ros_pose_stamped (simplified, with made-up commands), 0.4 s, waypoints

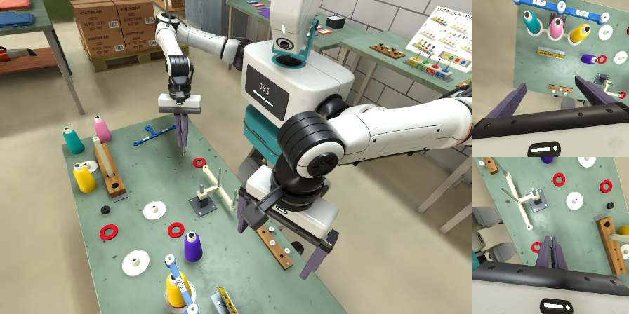R 379 -118 903, 11 17 -98, 86 -50 1, 6. L 409 390 1048, 0 0 -100, 34 -94 0, 128. Base. Camera 610 525 1499, -42 -58 -70, -84 53 6
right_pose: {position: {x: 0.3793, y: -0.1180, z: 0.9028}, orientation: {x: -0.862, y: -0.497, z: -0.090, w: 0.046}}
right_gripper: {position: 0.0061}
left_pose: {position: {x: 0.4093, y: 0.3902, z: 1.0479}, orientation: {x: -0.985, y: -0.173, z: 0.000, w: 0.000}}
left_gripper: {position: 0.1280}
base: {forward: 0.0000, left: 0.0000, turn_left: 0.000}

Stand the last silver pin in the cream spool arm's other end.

right_pose: {position: {x: 0.3259, y: -0.0602, z: 0.8840}, orientation: {x: -0.862, y: -0.497, z: -0.093, w: 0.049}}
right_gripper: {position: 0.0002}
left_pose: {position: {x: 0.4095, y: 0.3903, z: 1.0480}, orientation: {x: -0.985, y: -0.173, z: 0.000, w: 0.000}}
